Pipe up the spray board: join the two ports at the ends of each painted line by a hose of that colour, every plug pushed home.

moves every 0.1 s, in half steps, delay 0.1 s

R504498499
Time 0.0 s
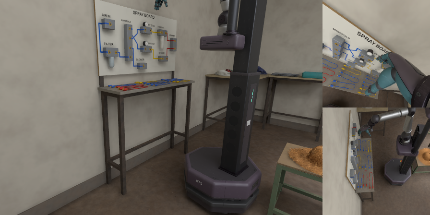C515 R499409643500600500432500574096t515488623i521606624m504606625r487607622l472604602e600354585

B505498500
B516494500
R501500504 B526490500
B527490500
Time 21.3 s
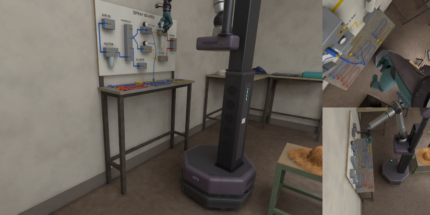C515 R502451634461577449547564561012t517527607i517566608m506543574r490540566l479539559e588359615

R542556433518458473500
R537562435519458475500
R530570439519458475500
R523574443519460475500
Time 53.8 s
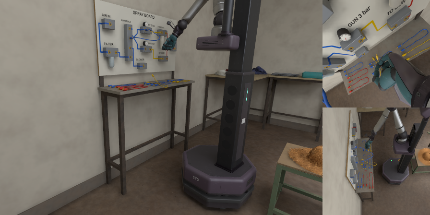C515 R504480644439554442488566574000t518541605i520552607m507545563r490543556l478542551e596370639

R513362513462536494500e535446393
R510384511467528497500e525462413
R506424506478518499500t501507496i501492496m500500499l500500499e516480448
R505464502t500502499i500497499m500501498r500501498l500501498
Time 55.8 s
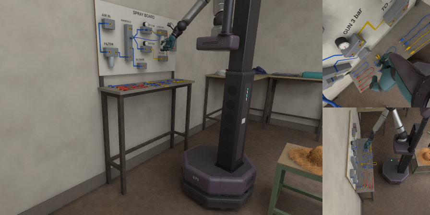C515 R499483645430544443492574567018t517524606i517570608m507543574r490541566l479539559e598374644

R472590486523494499500
R472588486526494495500
R472588486528494495500
R470588485530494494500
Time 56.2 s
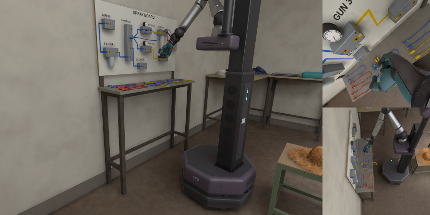C515 R495498643432551447490565575018t517524606i517570608m507543574r490541566l479539559e588383651

R470588485531494491500
R470588487534494488500
R470588487536494488500
R471588489538494487500
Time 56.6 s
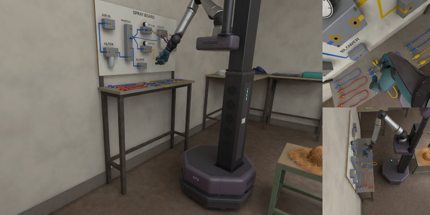C515 R490512642437562454490553584018t517524606i517570608m507543574r490541566l479539559e571389651

R471588489539494484500
R471588491543494483500
R471588491544494481500
R474588492545494478500
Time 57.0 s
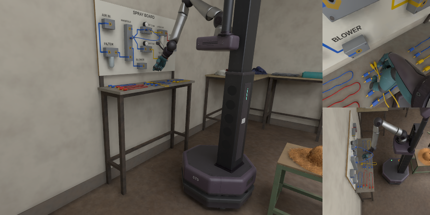C515 R485525641443574464490537592018t517524606i517570608m507543574r490541566l479539559e551397643

R475582496547494477500
R480576498547492476500
R484562501542492479500e414562390
R491550503534494482500e435554410
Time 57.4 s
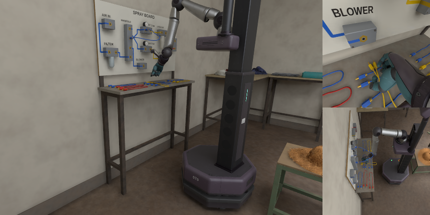C515 R481541641455588484489512599018t517524606i517570608m507543574r490541566l479539559e531406627

R494532502523496488500
hold
hold
hold
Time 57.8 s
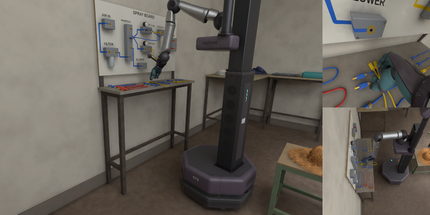C515 R480546641461592494487501599018t517524606i517570608m507543574r490541566l479539559e523413616

hold
R514490491504506494500t500503500i500496500
R527482480509510489500t499502500i500498499
R542474462514518480500t500505499i501495498m500500498r500500498l500500498
